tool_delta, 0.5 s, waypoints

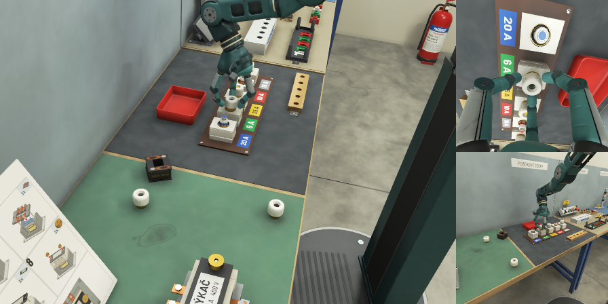R 62 673 1073, 0 100 0, -83 0 56, 42, tips 0 -30 152, 25 15 153, -26 15 153. Base. Camera 749, 5 62 78, 100 -8 0

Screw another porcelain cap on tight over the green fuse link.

R500500500500499374500t500500500i500500500m500500500 B500500500
